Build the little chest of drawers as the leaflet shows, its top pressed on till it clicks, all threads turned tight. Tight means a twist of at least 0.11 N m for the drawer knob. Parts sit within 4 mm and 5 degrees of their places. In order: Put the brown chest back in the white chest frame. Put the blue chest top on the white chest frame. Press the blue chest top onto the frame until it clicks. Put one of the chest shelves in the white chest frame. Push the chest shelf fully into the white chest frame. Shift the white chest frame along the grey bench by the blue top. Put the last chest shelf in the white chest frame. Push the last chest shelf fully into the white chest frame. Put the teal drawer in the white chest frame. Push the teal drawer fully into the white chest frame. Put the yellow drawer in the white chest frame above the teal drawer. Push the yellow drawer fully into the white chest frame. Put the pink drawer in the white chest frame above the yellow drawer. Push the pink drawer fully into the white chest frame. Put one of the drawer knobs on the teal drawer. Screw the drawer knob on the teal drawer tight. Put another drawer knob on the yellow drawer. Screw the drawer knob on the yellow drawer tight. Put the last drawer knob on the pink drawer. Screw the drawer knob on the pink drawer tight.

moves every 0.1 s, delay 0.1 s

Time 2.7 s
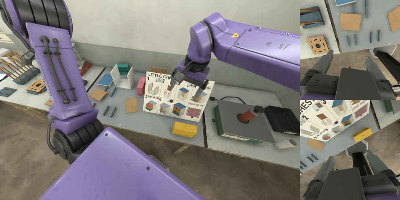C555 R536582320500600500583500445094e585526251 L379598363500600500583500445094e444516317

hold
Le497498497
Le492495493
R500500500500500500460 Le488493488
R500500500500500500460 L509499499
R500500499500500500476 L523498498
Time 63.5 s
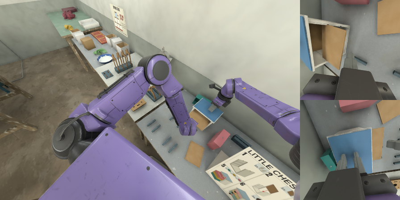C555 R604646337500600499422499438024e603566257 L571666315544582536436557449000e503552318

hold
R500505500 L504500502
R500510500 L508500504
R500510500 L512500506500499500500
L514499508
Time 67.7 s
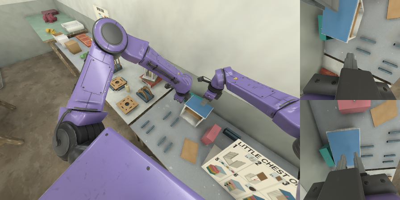C555 R586632340500600500435500424024e599558259 L552636346524595519440530426000e470536331

B519499429
B517499436
B514499448
R499500500 L499500500 B510500464
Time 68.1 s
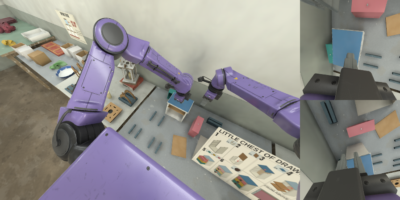C555 R585633340500600500435500424024e598557259 L552636346524595519439530426000e470536331

L498500500 B505500483
R497499500
R496499501 L496499500
hold
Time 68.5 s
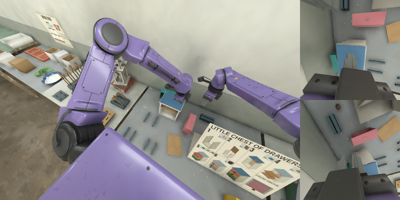C555 R585633340500600500435500424024e598558259 L552636346523595519439529426000e469536331

hold
hold
R501500500
hold
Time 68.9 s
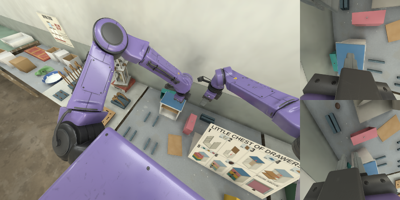C555 R585633340500600500435500424024e598558260 L552636346524595519439530426000e470536331

hold
R499500500500500500526 L489501511498498502540
L478502523495496504540
R501501500 L461504537492493508540
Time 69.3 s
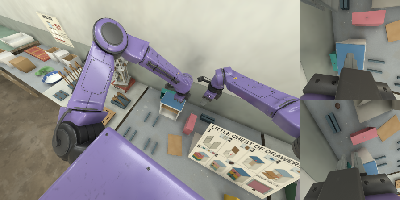C555 R585632340500600500435500424026e598558260 L552636346523595519440529426003e470536331

L448506544489491510516e466517515
L435510540488490512500e462517514
R497500500 L430513532488490512500
R489504502500497500500 L443513526490491511500
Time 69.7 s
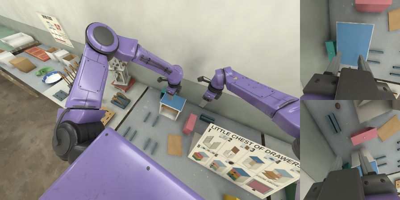C555 R585633340500600500435500424050e598558260 L536638359512599510444515418050e459540336

R477509504500493500500 L461512523492493509500
R463516507500489500500 L481508517495495506500
R454520509501486500500
R454521509501487500500
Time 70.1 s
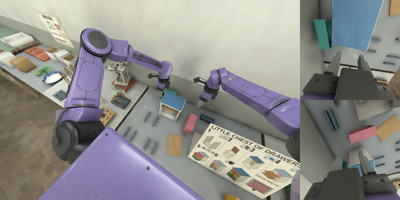C555 R579635341500600500440500420050e596559262 L521642367501600500451501413050e453544338

R462516507501489500500
R476509503500493500500
R489504501
hold
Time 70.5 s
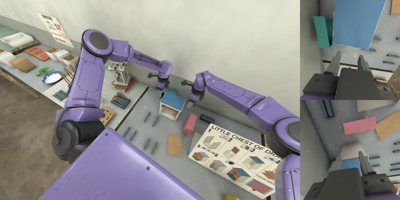C555 R566641344500600500451500413050e590563266 L520642368500600499452500412050e454545338

hold
R500500500
hold
hold
hold
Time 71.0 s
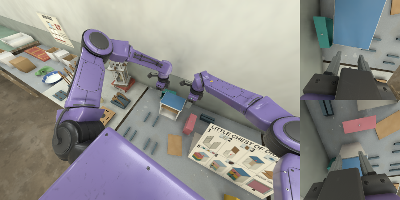C555 R565641344500600500452500412050e589563267 L520642368500600500452500412050e454545338

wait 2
R500510501 L500510500
R500520501 L500519500501499500500
R500528501 L500526499
R500526501 L501525500
